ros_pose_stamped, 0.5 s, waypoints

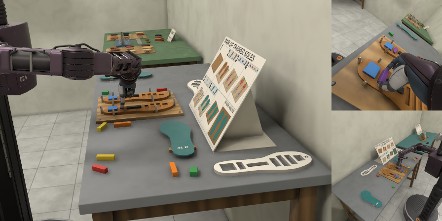R 395 157 42, -14 -12 -98, -32 94 -8, 21, tips 13 16 104, 12 61 105, 5 38 53, -8 35 47, -18 35 43. Base. Camera 825 -1136 502, -19 92 -34, 98 18 -5
pose: {position: {x: 0.3948, y: 0.1572, z: 0.0418}, orientation: {x: 0.158, y: -0.983, z: 0.051, w: 0.078}}
gripper: {position: 0.0210}
thumb: {thumb_x: 0.0127, thumb_y: 0.0160, thumb_z: 0.1042}
index: {index_x: 0.0124, index_y: 0.0614, index_z: 0.1053}
middle: {middle_x: 0.0054, middle_y: 0.0379, middle_z: 0.0528}
ring: {ring_x: -0.0082, ring_y: 0.0354, ring_z: 0.0472}
little: {little_x: -0.0184, little_y: 0.0351, little_z: 0.0428}
base: {forward: 0.0000, left: 0.0000, turn_left: 0.000}

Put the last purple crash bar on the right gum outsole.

pose: {position: {x: 0.3946, y: 0.1577, z: 0.0344}, orientation: {x: 0.157, y: -0.987, z: 0.018, w: 0.024}}
gripper: {position: 0.0057}
thumb: {thumb_x: 0.0132, thumb_y: 0.0278, thumb_z: 0.1023}
index: {index_x: 0.0138, index_y: 0.0488, index_z: 0.1028}
middle: {middle_x: 0.0054, middle_y: 0.0379, middle_z: 0.0527}
ring: {ring_x: -0.0082, ring_y: 0.0359, ring_z: 0.0471}
little: {little_x: -0.0182, little_y: 0.0351, little_z: 0.0428}
base: {forward: 0.0000, left: 0.0002, turn_left: 0.000}
